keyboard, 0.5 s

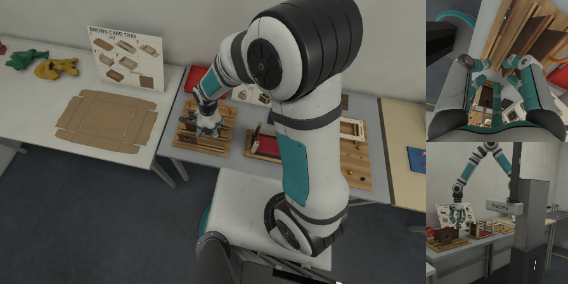R -19 756 385, 0 100 -1, 65 0 76, 44, tips 0 -30 147, 29 -9 147, 17 24 147, -17 24 147, -29 -9 146. Base. Camera 937, 0 92 39, 100 0 0

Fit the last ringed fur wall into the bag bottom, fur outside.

> a93 f38 s3 q25 x1
